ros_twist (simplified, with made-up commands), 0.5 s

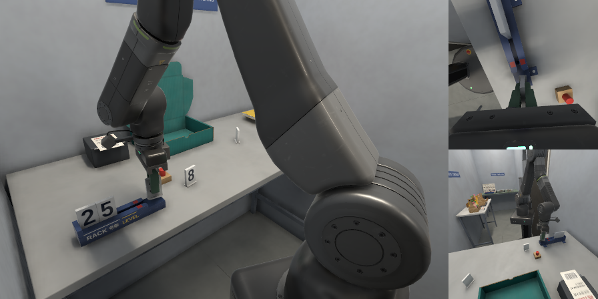R 453 244 65, 0 0 -100, 97 25 0, 7. Camera -111 239 448, 85 -28 -45, -29 -96 4

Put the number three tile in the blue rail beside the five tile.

twist: {linear: {x: 0.001, y: -0.002, z: 0.001}, angular: {x: 0.00, y: 0.00, z: 0.26}}
gripper: {position: 0.001}
